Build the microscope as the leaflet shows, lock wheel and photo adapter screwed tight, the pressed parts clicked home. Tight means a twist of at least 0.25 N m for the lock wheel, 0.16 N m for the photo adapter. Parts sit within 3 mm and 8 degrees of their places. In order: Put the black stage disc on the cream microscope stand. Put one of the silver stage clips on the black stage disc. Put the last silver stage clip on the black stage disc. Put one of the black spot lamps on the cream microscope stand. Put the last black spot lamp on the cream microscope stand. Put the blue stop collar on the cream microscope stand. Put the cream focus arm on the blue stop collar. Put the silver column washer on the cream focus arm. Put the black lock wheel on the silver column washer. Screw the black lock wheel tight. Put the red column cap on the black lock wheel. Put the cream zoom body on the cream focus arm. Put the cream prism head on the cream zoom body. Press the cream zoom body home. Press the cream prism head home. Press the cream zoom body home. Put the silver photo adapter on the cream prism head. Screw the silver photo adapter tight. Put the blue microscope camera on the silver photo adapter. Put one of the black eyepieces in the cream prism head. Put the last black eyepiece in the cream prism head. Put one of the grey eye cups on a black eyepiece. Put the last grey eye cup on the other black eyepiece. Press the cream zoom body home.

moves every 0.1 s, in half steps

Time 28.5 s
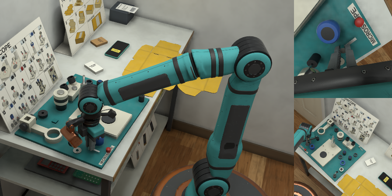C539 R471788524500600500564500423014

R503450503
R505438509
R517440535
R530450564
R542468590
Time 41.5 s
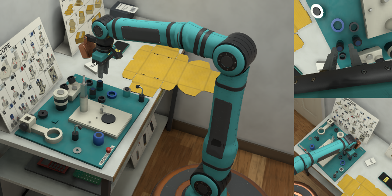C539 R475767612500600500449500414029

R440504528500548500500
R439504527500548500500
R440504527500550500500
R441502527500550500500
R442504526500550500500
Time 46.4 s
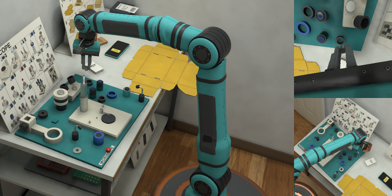C539 R457769624499600500400499506014

R552500465500548498500
R552500465500548498500
R552500465500548500500
R553498465500548500500
R551500463500548500500
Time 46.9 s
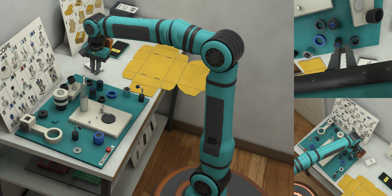C539 R468769617500600500408500539014

R550500464500548500500
R549500464500546500500
R550500463500546500500
R550500463500546500500
R549500459500548500500
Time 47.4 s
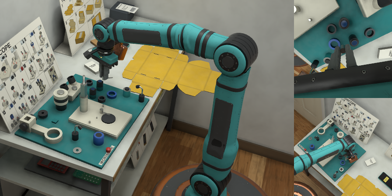C539 R478770610500600500426500567014

R547500454500548500500
R546500447500548500500
R544502438498548499500
R542504429498546499500
R535506413498544499500
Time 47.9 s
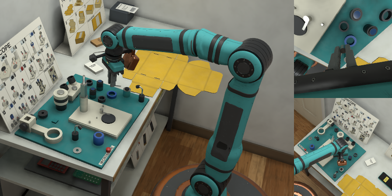C539 R487770599500600500453500588014

R529508400500542500500
R519508392500534500500
R507508387500526500500
R499508386498520499500
R493508386498516501500
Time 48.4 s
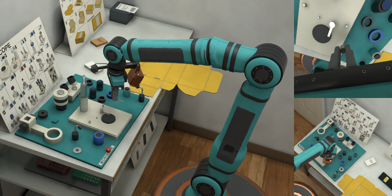C539 R490773578500600501475499597014

R483508388498514501500
R471510397498512501500
R449516432498508500500
R432522471498506500500
R426526503
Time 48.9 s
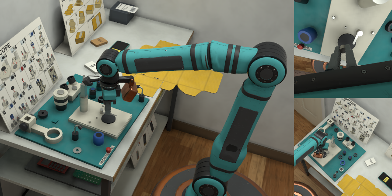C539 R483776561501600500483500599014

R435526515
R459526514
R478526509
R493518503
hold
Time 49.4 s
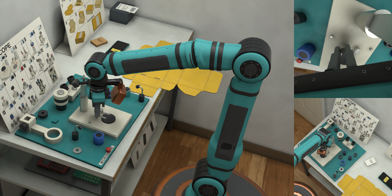C539 R474781563500600500484500599014

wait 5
R502498500
hold
hold
R502500502
R499500504
R499502506
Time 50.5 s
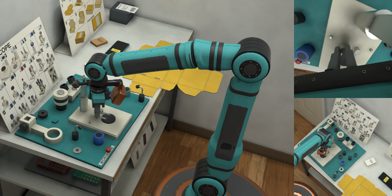C539 R474782563500600500484500599014

R499506504
R502508502
R502508500
R502508500
R502510500
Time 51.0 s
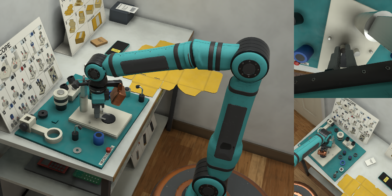C539 R474783564500600500484500599014

R502512500
R502516500
R502514500
R502510500
R502512502
R502514502
R502516502
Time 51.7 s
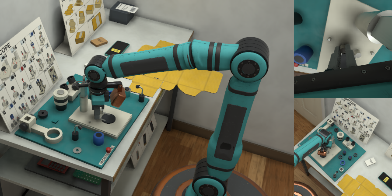C539 R474785564500600500484500599014

R502520502
R502522502
R502498500
R502498502
hold
hold
hold
hold
R502496502
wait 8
R502494502
R502494500
hold
hold
hold
hold
hold
hold
hold
R502498500
hold
hold
hold
hold
hold
hold
hold
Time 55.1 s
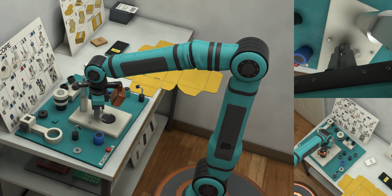C539 R474785564500600500484500599014

R502498500500500500515
hold
hold
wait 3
R502484500
R504468501
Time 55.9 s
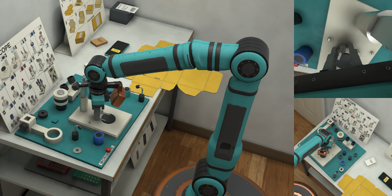C539 R474784564500600500484500599029

R512450500
R524440500
R551436500502502500500
R576438504502506500500
R596446518500512500500
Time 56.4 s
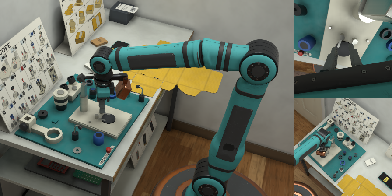C539 R480774564500600500485500599029

R600456535500516500500
R595470557500522500500
R587478572500528500512
R579486585500532500500
R574488591500534498500
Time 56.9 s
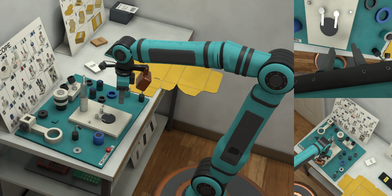C539 R499767575499600500500500600041

R573492596502534498500
R573492596502534498500
R574492597502534500500
R572496592502534500500
R563520581502530500500
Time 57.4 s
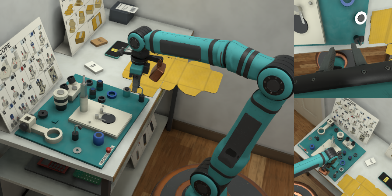C539 R513766594499600500524501597041

R552548568501524498500
R534576544501516498500
R516588524
R507586508
R503576501
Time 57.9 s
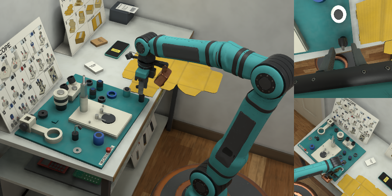C539 R519779603500600500535500594041

R502560499
R502544499
R502526499
hold
hold
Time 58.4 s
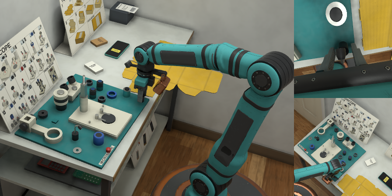C539 R520788604500600500535500594041

hold
hold
R500498500
R498498501500500500460
hold
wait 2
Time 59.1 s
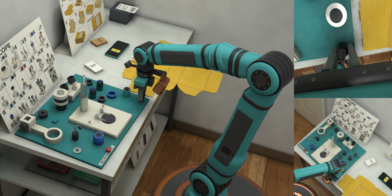C539 R519789604501600500535500594025

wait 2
R502484499
R502470499
R499448498500496500500
R497436492500492500500
R492440484500478500500
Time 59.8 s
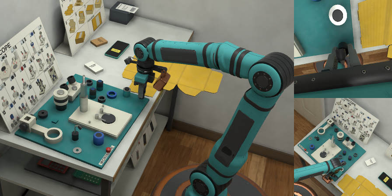C539 R519782604501600500533500594025

R490454472500466500500
R487470466500456500500
R486482462498452501500
R484488462498450502500
R485490462500450502500
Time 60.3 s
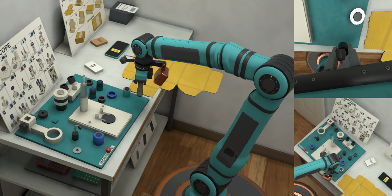C539 R516776597501600500505500600025

R486492463500450502500
R485492462500450500500
R485492463500450500500
R486492463500450500500
R486492462500450500500
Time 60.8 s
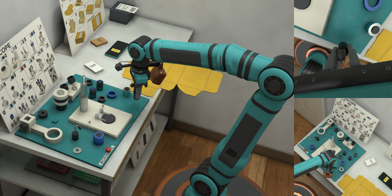C539 R513775590500600501470500595025

R485492462500450500500
R485492462500450500500
R484492464499450502500
R484492463499450502500
R483492464499450502500
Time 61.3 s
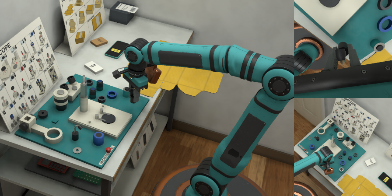C539 R509774582500600501439500579025

R481494465500450500500
R483494466500450500500
R484494466500450500500
R486494467498450501500
R484494467498452501500
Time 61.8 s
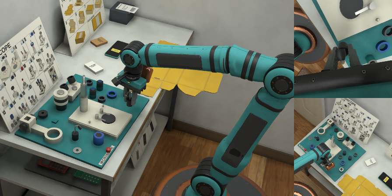C539 R506773575500600501415500552025

R483494468498452501500
R483494468500450500500
R482494469500450500500
R482496468500450500500
R481496470500450500500
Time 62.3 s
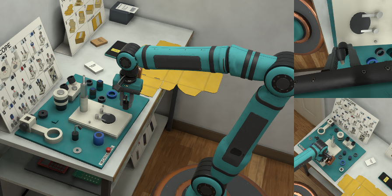C539 R502772569500600501402500520025

R482498471500450500500
R482498472498450500500
R482498471498452500500
R480496472498450500500
R480496472500450502500
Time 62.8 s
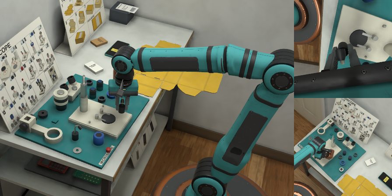C539 R498772563500600500401500485025

R482496475500450502500
R481498475500450502500
R480500475500452500500
R480500475500452500500
R479500475500450500500
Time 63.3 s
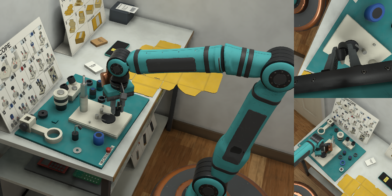C539 R493772558500600500412500452025

R480500475500450500500
R480500475500450500500
R479500474499450502500
R479500476499450502500
R475500477499450501500
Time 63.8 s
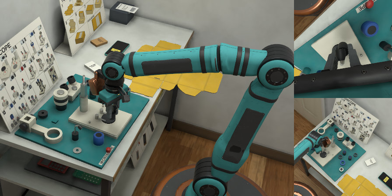C539 R489772553500600500435500424025

R469500482500450500500
R458502487500452500500
R448506493500454500500
R433510507500464500500
R422512523498476501500
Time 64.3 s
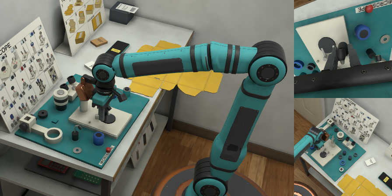C539 R480774551500600500463500407025

R424516530
R434520530
R458526521
R479526511
R493520504
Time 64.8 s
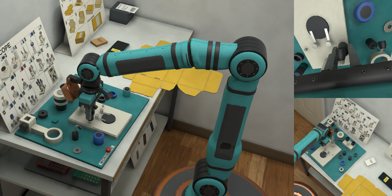C539 R468778556500600499468499405025

hold
hold
hold
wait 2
R500502500
R501504502
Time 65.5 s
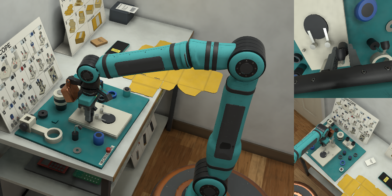C539 R467780556500600500468499405025

R503506501
R502506499
R502506499
R502508499
R502508499
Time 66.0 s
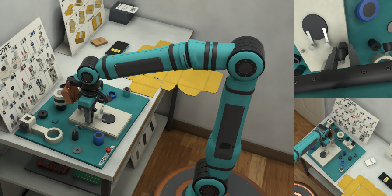C539 R467782556500600500468499405025

R502508499
R502508499
R502508499
R502508499
R502506499
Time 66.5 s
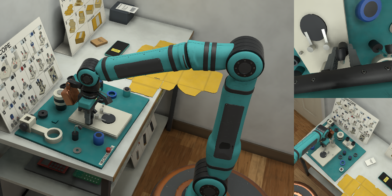C539 R467784556500600500468500405025

R502508499
R502510499
R502514499
R502516499
R502520499
R502522499
R502498499
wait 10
R502496499
hold
hold
hold
hold
hold
hold
hold
hold
R502496499500500500514
